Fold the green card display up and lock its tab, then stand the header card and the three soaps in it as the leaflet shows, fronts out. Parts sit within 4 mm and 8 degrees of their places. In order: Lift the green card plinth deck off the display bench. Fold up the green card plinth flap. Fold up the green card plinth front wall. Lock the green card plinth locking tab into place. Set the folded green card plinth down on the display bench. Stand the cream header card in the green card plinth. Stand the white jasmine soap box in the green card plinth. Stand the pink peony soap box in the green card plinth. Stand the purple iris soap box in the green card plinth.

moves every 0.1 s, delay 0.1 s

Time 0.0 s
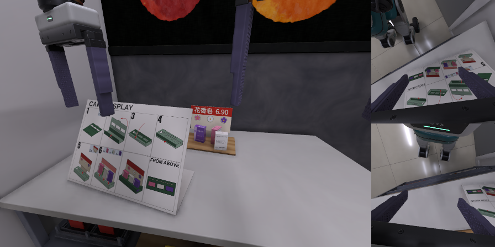C521 R536510291500600500413500550128e561479230 L449519323500600500413500550128e406481269 E530521

hold
E490504
E465516
E432531
E401545
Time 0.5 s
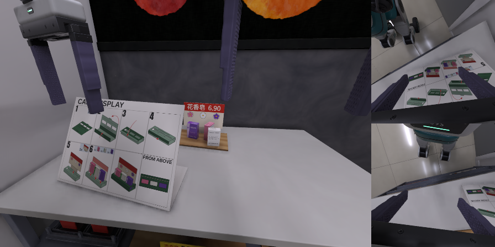C524 R527509295500600500408500539128e560477238 L437518316500600500408500539128e401480257 E523524

E383553
E383553
E401545
E433530
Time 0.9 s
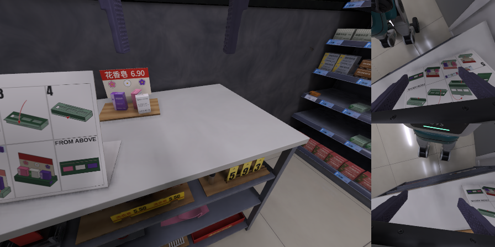C537 R490503300500600500400500491128e546471265 L401512276500600500400500491128e397474207 E495537

hold
hold
hold
hold
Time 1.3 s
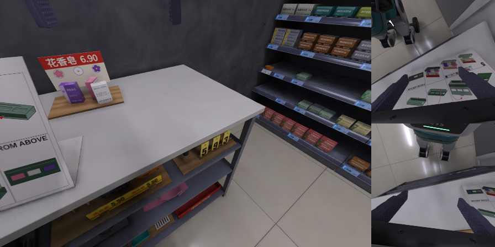C540 R481502299500600500402500479128e541470271 L395511264500600500402500479128e400473195 E488540

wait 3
R500498500 L500498500
R500493500e500493500 L500493500e500493500
R500487500e501486500 L500487500e500486500
R500482500e501481500 L500482500e500481500
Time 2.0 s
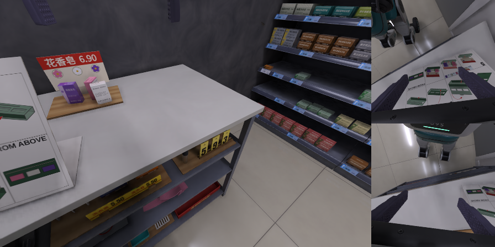C540 R481501299500600500402500479128e541469271 L395510264500600500402500479128e400472195 E488540

R500477500e498480500 L500478500e501479501
R500474500e495478496 L500474500e501478502
R500476500e496477494 L500475500e501478501
R500479500e499478497 L500479500e500479500
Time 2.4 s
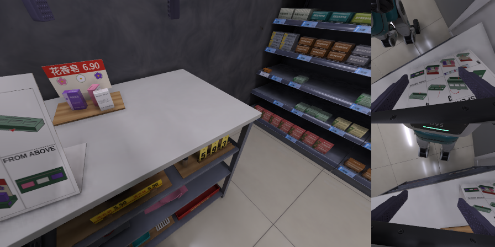C540 R481500299500600500402500479128e540468269 L395509264500600500402500479128e401471196 E488540

R500480500e500480500 L500480500e500480500
R500481500e501481502 L500481500e500481499
R500481500e500481501 L500481500e500480499
R500480500e499480499 L500480500e500480500
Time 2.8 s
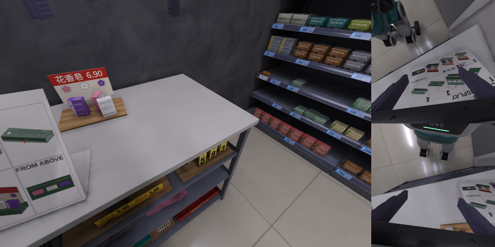C540 R481500299500600500402500479128e540469270 L395509264500600500402500479128e401471196 E488540

R500479500e499479498 L500480500e500480500
R500480500e500480500 L500480500e500480500
R500481500e501481502 L500481500e500480499
R500481500e501480502 L500481500e500480499
